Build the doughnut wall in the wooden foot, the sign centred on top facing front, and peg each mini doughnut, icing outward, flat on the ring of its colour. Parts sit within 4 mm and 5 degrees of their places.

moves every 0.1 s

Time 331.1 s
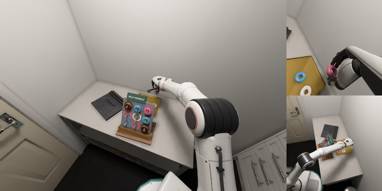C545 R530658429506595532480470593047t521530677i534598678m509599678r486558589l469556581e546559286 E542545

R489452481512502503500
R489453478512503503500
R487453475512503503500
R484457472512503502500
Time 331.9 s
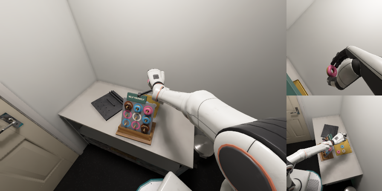C545 R516621407503576565490435576047t521530676i534598678m509599678r486558589l469556581e544538255 E542545

R474484455509501500500
R473492453507500500500
R473499452505499499500
R473507452505499497500
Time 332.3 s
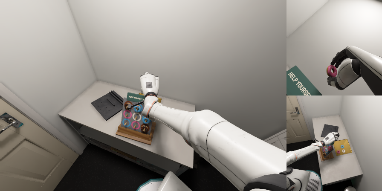C545 R505616388504567574490427567047t521530676i534598678m509599678r486558589l469556581e544535242 E542545

R474513454504499496500
R475521456503498495500
R476527458502498493500
R479534461501499491500
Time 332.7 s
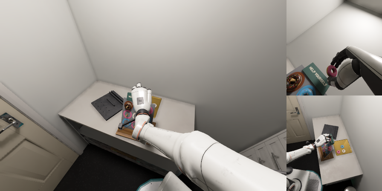C545 R495623369507562578483423562047t521530676i534598678m509599678r486558589l469556581e541534239 E542545

R480538463501499490500
R482541466501498488500
R484544469501498487500
R485547471500498485500
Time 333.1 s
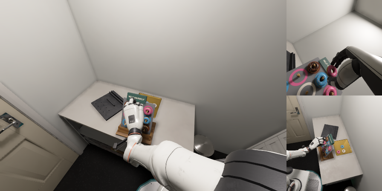C545 R488640354516558580469426559047t521530676i534598678m509599678r486558589l469556581e530537245 E542545

R486549472500498484500
R487548473501497483500
R487549473502496482500
R488547474503496483500
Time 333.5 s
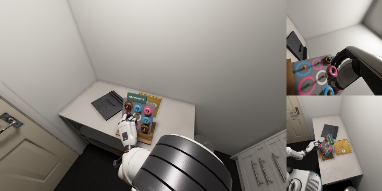C545 R482660343526550583449434556047t521530676i534598678m509599678r486558589l469556581e511547253 E542545

R490546476503496483500
R494540487502496486500t499502500r500500499l501501499
R498535498502497489500
R501526507501498494500
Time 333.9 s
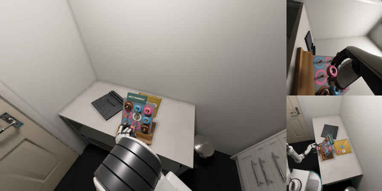C545 R480676337532539586433445550047t520530677i534598678m509599678r486558589l470557580e494563259 E542545

R503516511
R504508511499499500500
R504505508
R502502504
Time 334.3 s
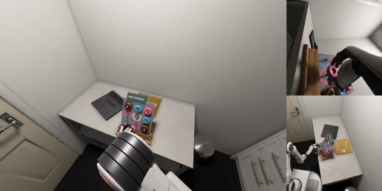C545 R481682341532539587431446549047t520530677i534598678m509599678r486558589l470557580e493568265 E542545

R501500501
Rt501503500i500497500m500499500
hold
hold
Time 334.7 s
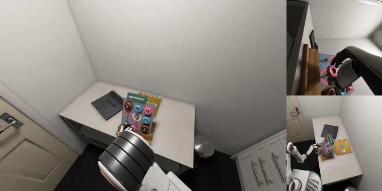C545 R481682341531539587431446549046t521530677i534597678m509598678r486558589l470557580e494568265 E542545

hold
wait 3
R502500501
hold
hold
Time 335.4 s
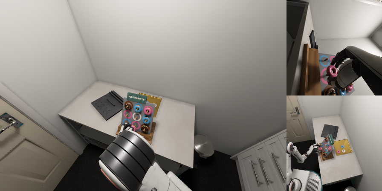C545 R481682342531539587431446549046t521530677i534597678m509598678r486558589l470557580e494568265 E542545

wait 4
R502499499501501499500
R503499499501502498500
R503499499500503498500
R503499500500503498500
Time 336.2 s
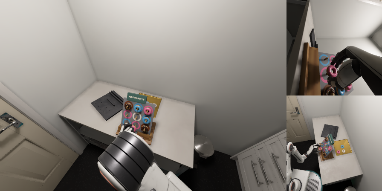C545 R482682342534538586432447550046t521530677i534597678m509598678r486558589l470557580e493568265 E542545

R503499500501503498500
R503499500501503499500
R504501503
R504504508
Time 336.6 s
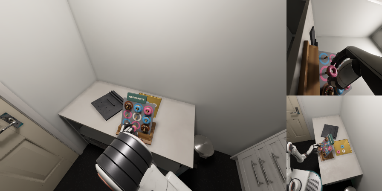C545 R483682342538536585432448552046t521530677i534597678m509598678r486558589l470557580e492569265 E542545

R505507511
R505507511
R505506510
R504506509
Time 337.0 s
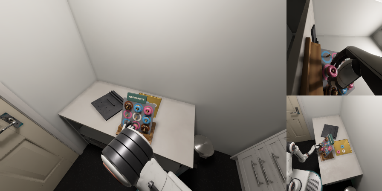C545 R484685347538536585432448553046t521530677i534597678m509598678r486558589l470557580e493572269 E542545

R503505507
R502503505
R501501502
R501501501
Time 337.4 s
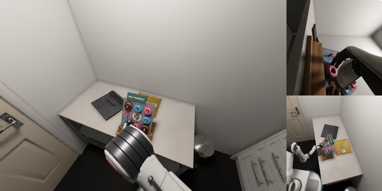C545 R485687349538536585432448552046t521530677i534597678m509598678r486558589l470557580e493574271 E542545

Rt502503499i499498499
hold
hold
hold
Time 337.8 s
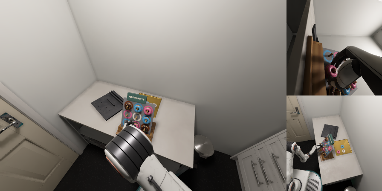C545 R485687349538536585432448552045t522531676i534597678m509598678r486558589l470557580e493574272 E542545

hold
Rt500501500i500499500
Rt500500501i500499500
Rt500499500i500501500m500501500
Rt500498500i500502500m500502500
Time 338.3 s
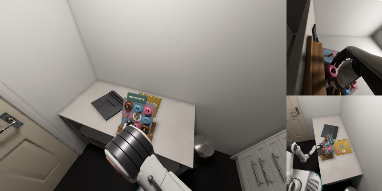C545 R485687349538536585432448552047t522530677i534597678m509598678r486558589l470557580e493574272 E542545

Rt500498499i500503500m500503500
Rt500497500i500503500m500503500
Rt500494500i500511500m500509500r500500502l500499502
Rt500496500i500512500r500500503
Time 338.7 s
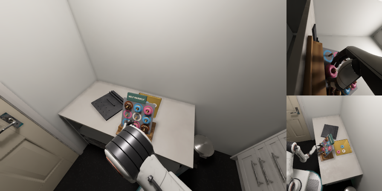C545 R485687349538536585432448552056t521526676i534603678m509604678r486558589l470556581e493574272 E542545

Rt500498500i500510500l500500502
Rr500500503l500500502
Ri500501500l500500502
Ri500499500r500499502
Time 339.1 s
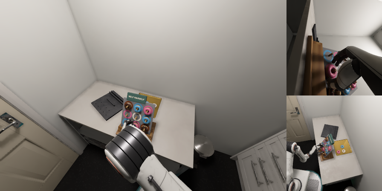C545 R485687349538536585432448552065t521524676i534612678m509609678r486557593l469556584e493574272 E542545

Ri500498500
R501499499i500497500
R500496494
R496489483
R494478476499501501500
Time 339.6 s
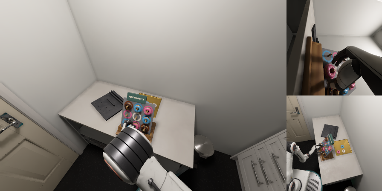C545 R484685346538536585432448552064t521524676i534609678m509609678r486557594l469556584e493572269 E542545

R497465478498503505500
R504456489496505510500
R511452506494506514500
R517450518494507517500
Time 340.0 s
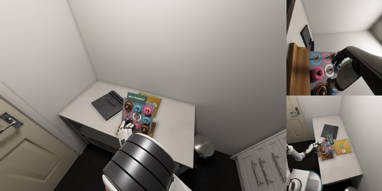C545 R485669342537546581443443559064t521524676i534609678m509609678r486557594l469556584e504554257 E542545

R519450522494506517500
R519448522495505517500
R520448522496504517500
R522449523497503516500
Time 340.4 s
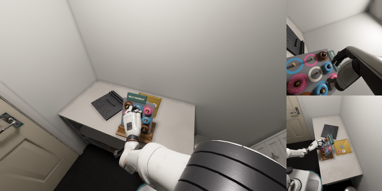C545 R492648351530561573464437568064t521524676i534609678m509609678r486557594l469556584e528538246 E542545

R524451525497503515500
R526454527497503513500
R528458530496502511500
R532466533495502509500
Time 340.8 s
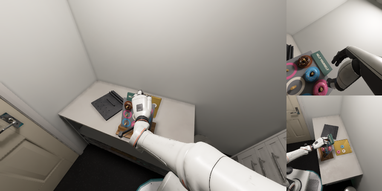C545 R502630363520571568479436574064t521524676i534609678m509609678r486557594l469556584e545533233 E542545

R536475537495502507500
R537489540493501504500
R536503542490501503500
R532517542488499502500
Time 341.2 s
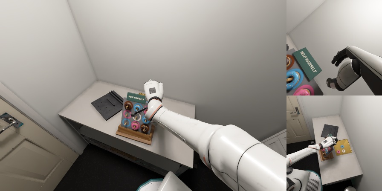C545 R517625380515581557485445582064t521524676i534609678m509609678r486557594l469556584e547533235 E542545

R525529540487497501500
R520537538486495500500
R515542537485494500500
R511544534485493501500
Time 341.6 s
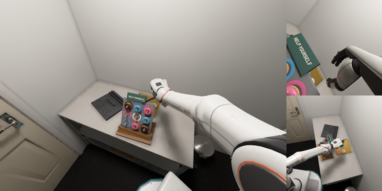C545 R526640395511592538479464591064t521524676i534609678m509609678r486557594l469556584e546538254 E542545

R507546532486492502500
R505546530487492501500
R502544529488492501500
R501544529489492502500
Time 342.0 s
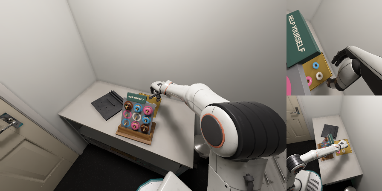C545 R529660406506598518468484593064t521524676i534609678m509609678r486557594l469556584e547549276 E542545

R502547529489491502500
R502548528491491502500
R502548525492492502500
R501545519494494502500
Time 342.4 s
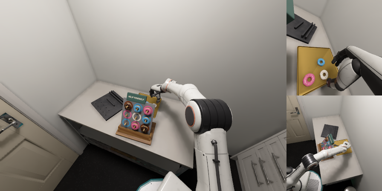C545 R530680417502600502456499590064t521524676i534609678m509609678r486557594l469556584e550569295 E542545

R501541512497496502500
R500534506500498501500
R499527502
R498519500
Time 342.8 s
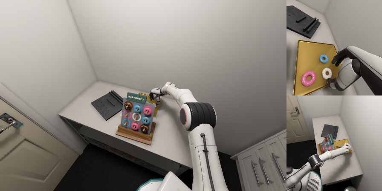C545 R530694421501600499452502588064t521524676i534609678m509609678r486557594l469556584e551582303 E542545

R499514498
R500508499
hold
hold
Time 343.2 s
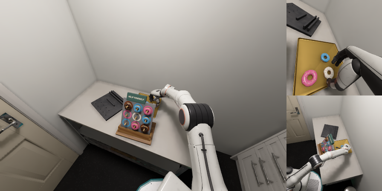C545 R530699421501600499453501588064t521524676i534609678m509609678r486557594l469556584e550584304 E542545

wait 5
R499498498
hold
hold
hold
hold
R500499498
hold
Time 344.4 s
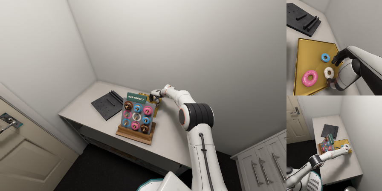C545 R530699421501600499453501588064t521524676i534609678m509609678r486557594l469556584e550583304 E542545

hold
hold
R501502499
R501507499
R501511499
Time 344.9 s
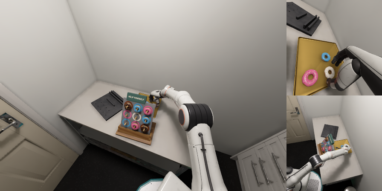C545 R530701421501600499453501588064t521524676i534609678m509609678r486557594l469556584e550584304 E542545

R501512499
R500512499
R500511498
R500507498
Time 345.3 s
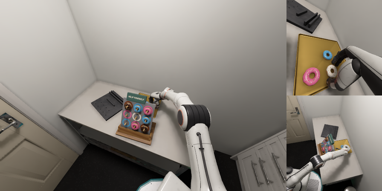C545 R530706421501600499453501588064t521524676i534609678m509609678r486557594l469556584e550588305 E542545

R500503499
R500501499
hold
hold
R500500498t500502500i500498500m500497500
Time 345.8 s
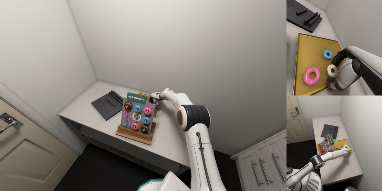C545 R530707421501600499453501588064t521524676i534609678m509609678r486557594l469556584e550588306 E542545

Rt500505500i500496500m500495500
Ri500496500m500495500
Rt500504500i500496500m500495500
Rt500504500i500496500m500495500
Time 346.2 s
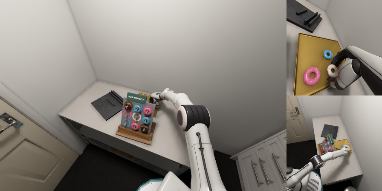C545 R530707421501600499453501588054t521528677i534604678m509602678r486557594l469556584e550588306 E542545

Rt500504500i500496500m500495500
Rt500499500i500496500m500499500
Rt500499500i500500501
Rt500503499i500501500m500498499r499500498l501500499
Rr499501497l501500498
R500498499t500504500i500501500r500501497l501500497
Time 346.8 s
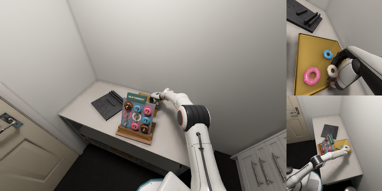C545 R530707421501600499453501588051t521528676i534601678m509600678r486557592l470556583e550588306 E542545

R500486499r500501497
R501472498i500499500
R503456497502502499500l500500499
R506448495503503499500
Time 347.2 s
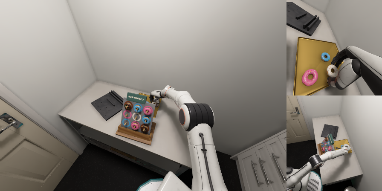C545 R531698420501600501454500589050t521529677i534602678m509600678r486558590l470556581e550581303 E542545

R508444494505505499500
R512445492507507498500
R513447490509508498500
R513446490510508498500
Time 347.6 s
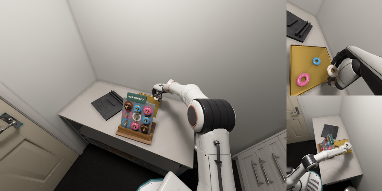C545 R535674419504599511462491592050t521529677i534602678m509600678r486558589l470556580e551564291 E542545

R512448490510508498500
R510447489511509498500
R505447488512508498500
R498447488513507498500
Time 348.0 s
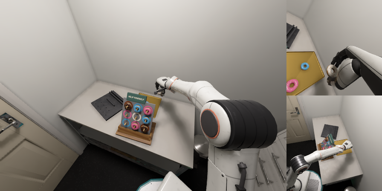C545 R539652416508596528474475593050t521530677i534601678m509600678r486558589l470556580e550550276 E542545

R491449487514505498500
R485452487514504498500
R479455487513503499500
R473459487512502500500
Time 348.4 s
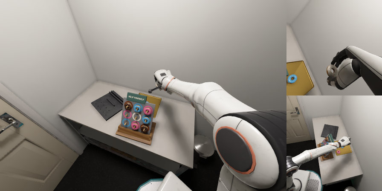C545 R533630412513588546479457588050t521530677i534601678m509600678r486558589l470556580e547541262 E542545

R468462488512501500500
R464464489512501500500
R461467488512500501500t500503500i500499500m500498500r500500499
R459470486511499501500
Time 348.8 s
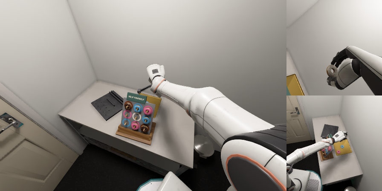C545 R517614409513578561481441579049t521530677i534601678m509600678r486558589l470556580e544538253 E542545

R458477481511500501500
R457484476511500501500m500498500
R460498468509500500500
R465509463507500499500
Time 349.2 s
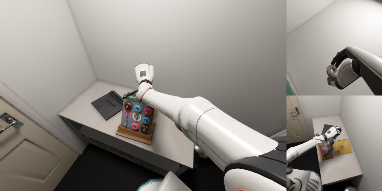C545 R500607399512567573481430568049t521530677i534601678m509600678r486558589l470556580e541536247 E542545

R471520460506500497500
R477527459504500496500
R484534460502499495500
R488537462501499494500
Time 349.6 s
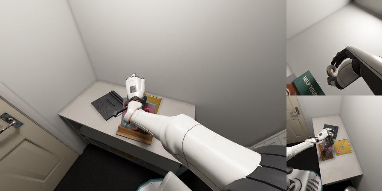C545 R489616382516561578477426563049t521530677i534601678m509599678r486558589l470556580e537536244 E542545

R492539463500499493500
R493540463499498492500
R495541463499498491500
R495541463499497491500
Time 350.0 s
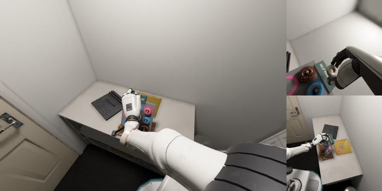C545 R486632367520558579467428561048t521530677i534601678m509599678r486558589l470556580e532537246 E542545

R495541463499496490500
R495542463499496489500
R495542464500495488500
R496540468500495489500
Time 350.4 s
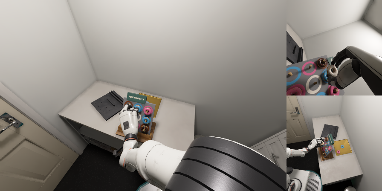C545 R484649351524554581452434558048t521530677i534601678m509599678r486558589l470556580e523541250 E542545

R500537479500495491500
R503533492499496492500
R505525504
R505515510499499499500
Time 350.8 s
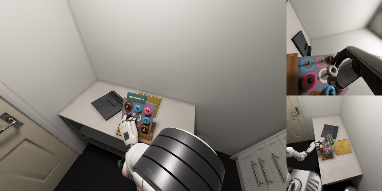C545 R484663346525551582442440555048t521530677i534601678m509599678r486558589l470556580e514548257 E542545

R504508510
R504504507
R502502503500500500500
hold
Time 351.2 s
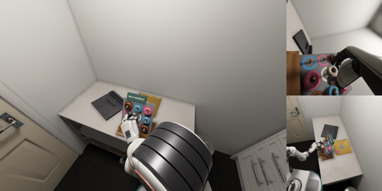C545 R485665350525551582442440555048t521530677i534601678m509599678r486558589l470556580e513550260 E542545

hold
Rt500503499i500498500m500497499
hold
hold
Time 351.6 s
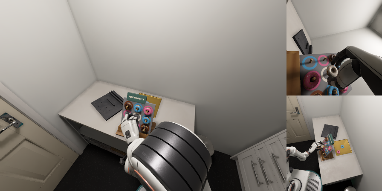C545 R485665350525551582442440555047t521530677i534600678m509599678r486558589l470556580e513550260 E542545

hold
hold
R502500500
R502500501
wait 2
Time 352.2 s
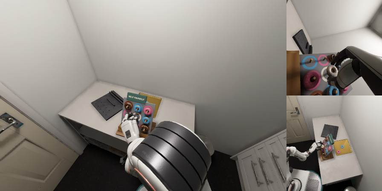C545 R486665350525551582442440555047t521531676i534600678m509598678r486558589l470556580e513550260 E542545

hold
hold
R501499499
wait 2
R502500501501499500500
R502501504
R503503506
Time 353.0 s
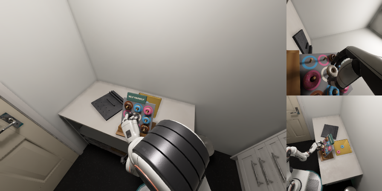C545 R486666351524550583441439554047t521531676i534600678m509598678r486558589l470556580e513550261 E542545

R504504508
R505506510
R505507511500499501500
R504507511
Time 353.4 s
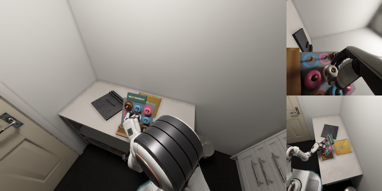C545 R487669356524551583442439554047t521531676i534600678m509598678r486558589l470556580e513553266 E542545

R504506509
R503504506
R503503504
R502502502
